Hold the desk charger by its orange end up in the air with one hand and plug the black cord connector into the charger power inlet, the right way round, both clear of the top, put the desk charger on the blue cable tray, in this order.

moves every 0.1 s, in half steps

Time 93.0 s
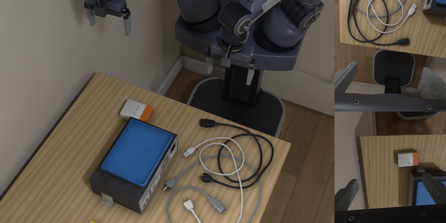C554 R447762515500600500593500463110e474699589 L536777478500600500407500537110e598698523

R503498501500500500471 L503498501500500500460
R504502500500498500500 L501502502500496500460
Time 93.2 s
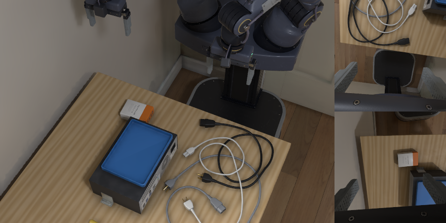C554 R447762515500600500593500463110e474699589 L536777478500600500407500537110e597698523

R505510497501492502500 L499510503501490502460
R509522496503486501500 L497520504501482502500
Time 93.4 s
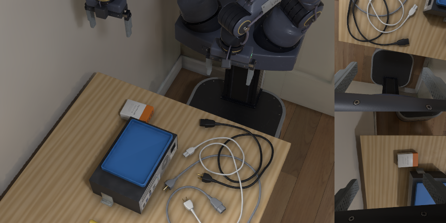C554 R447764515500600501594501466106e474699588 L536779478499600500405499532103e597698523

R514532491503480501500 L497528504503474501500
R515540489504474503500 L496536506503468501460
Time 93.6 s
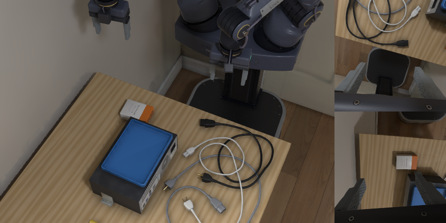C554 R449768514499600502597501475081e473699587 L535782479499600502402499522074e596698522

R516544488505472502500 L494538507504466503472
R518544487505470502500 L494538507504466503500
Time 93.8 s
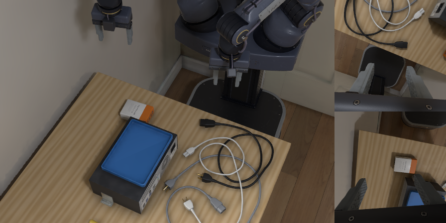C554 R450773512498600504599502485081e472700585 L534787479498600503400498509053e594699521

R519548484505468502500 L494538505504464503500
R517548485504468503500 L494540505504464503500
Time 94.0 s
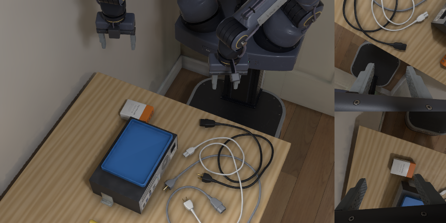C554 R452779510497600506600503498081e471701582 L533791480497600504400497495053e593699521

R517548485504470503500 L494540505504464503500
R516546488505470502500 L495538504501464502500
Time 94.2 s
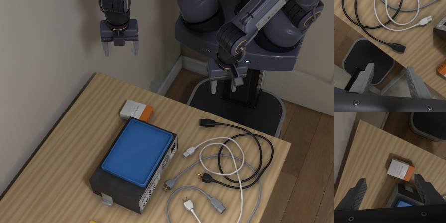C554 R454784509495600507599504509081e470702579 L532796480496600504402497481053e591700520

R518546487505470502500 L494538507501464502500
R517546485504470503500 L494538505504464503500
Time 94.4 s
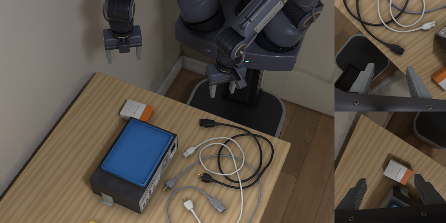C554 R455790507493599508598505521081e469703576 L531800481494600504406496467053e589700519

R517546485504470503500 L494540505504464503500
R517546485505470502500 L495538504504466503500
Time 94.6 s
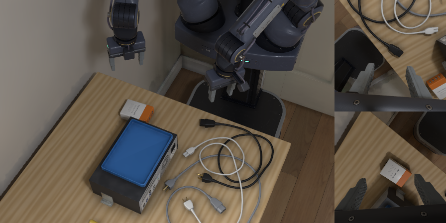C554 R457795505492599509594505532081e468704572 L531805481493600505411496455053e586701518

R517548485505468502500 L494538505504464503500
R517548485504468503500 L494538505504464503500
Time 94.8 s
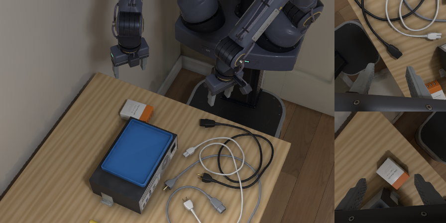C554 R459800503490599510590505544081e467706568 L530809481491599505418496443053e584702517

R516546488504470503500 L494538505503466501500
R517546485506470504500 L494540505501464502500
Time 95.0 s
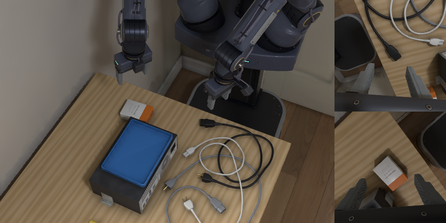C554 R461806502487599511584505554081e467708564 L529814482490599505426496432053e581703517

R516548483506470504500 L494540505502464504500
R517548485504470503500 L493538503504464503500
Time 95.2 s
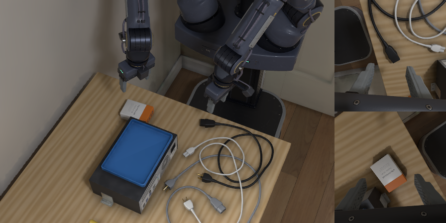C554 R462811500485598512577504563081e466710560 L528818482488599505436496423053e578705516

R517548485504468503500 L495540504504464503500
R517548485505468502500 L494540505504464503500
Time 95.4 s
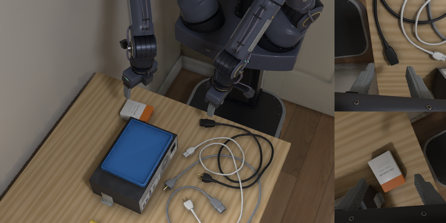C554 R464817498483598511569504573081e466712556 L527823482487599504448497415053e575706515

R517546485505470502500 L493538503504464503500
R516548483504470503500 L494538505503464501500
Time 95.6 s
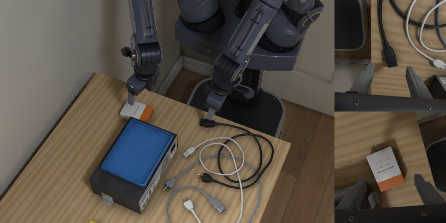C554 R466822496481597511560503580081e466715551 L526827483486599504460498408053e572708514

R517548485504470503500 L495538504501464502500
R516544486505470502500 L494538505502466504500
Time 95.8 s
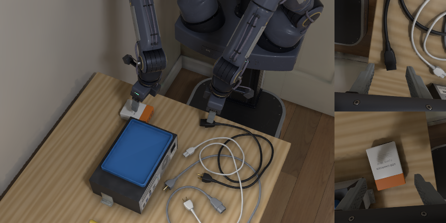C554 R467827494479597511550502586081e466718547 L526831483485599503473498404053e569710514

R514540487505472502500 L493536503504466503500
R513532490503478501500 L496530502503472501500
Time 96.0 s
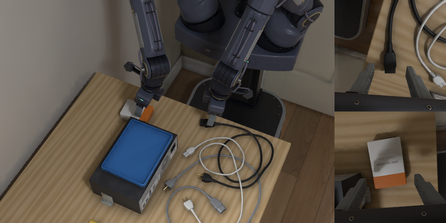C554 R469832493477597510541500591081e467721543 L525835483484599502485500401053e566712513

R510522493501486502500 L497520504501482502500
R505512497501492502500 L499510503501490502500
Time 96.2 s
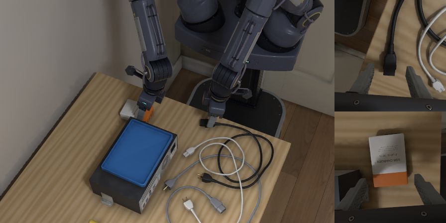C554 R469834492476597510537500593081e467723541 L524837484483599502491500400053e564713512

L501502502
hold
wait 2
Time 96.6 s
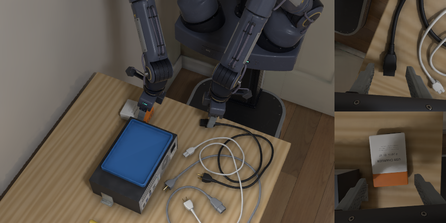C554 R470834492476597510536500593081e467723540 L524838483483599502492500400053e564713512

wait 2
R503496501 L504498503
hold
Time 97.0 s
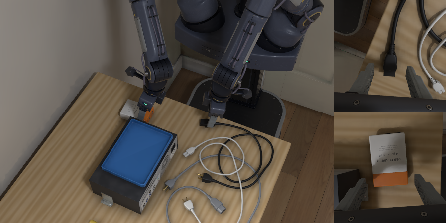C554 R470834492476597510537500593081e467723541 L525838484483599502492500400053e564713512

L501498502
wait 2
R501508502 L501506502
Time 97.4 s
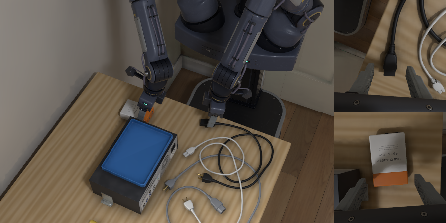C554 R470834492476597510537500593081e467723541 L524838484483599502492500400053e564713512

R499520503 L501516502498498501500
R499534503 L500526500
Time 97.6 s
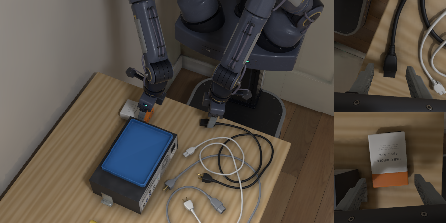C554 R470836492476597510537500593081e467724539 L524839484483598501492500400053e563714511

R499546503e491530480 L501532502
R501544502 L500528500
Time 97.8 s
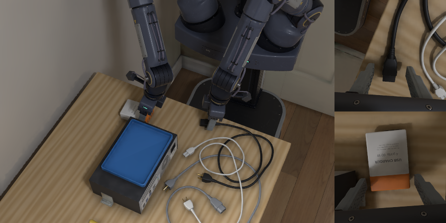C554 R469841492476597510537500593081e466727537 L524843484483598501492499400053e562716510

R501530502 L501520502
R503514501 L501510502
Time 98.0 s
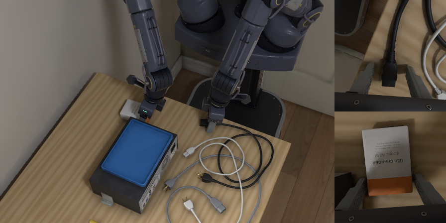C554 R469845492476597510537500593081e466729535 L524845483483598501493500400053e561718508

R503504501
hold
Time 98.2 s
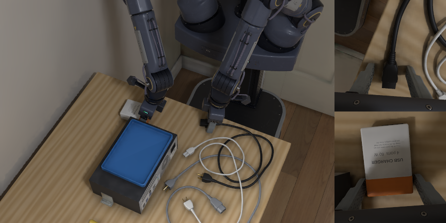C554 R469846492476597510537500593081e466730535 L524846484483598501493500400053e561718508

R501498502498500501460 L503500501500500500460
R501498502498500501460 L503500501500500500460
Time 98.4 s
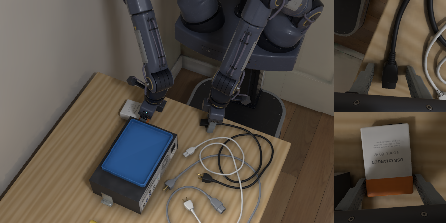C554 R469846492476597509537500593081e466730535 L524846484483598501493500400053e561719508

R501500502500500500460 L501500502500500500460
hold
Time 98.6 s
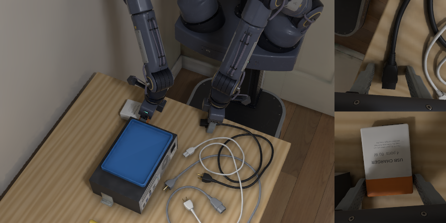C554 R469846492476597509537500593081e466730535 L524846484483598501493500400046e561719508

L500498500500500500460
R501498502500500500460 L500498500500500500468
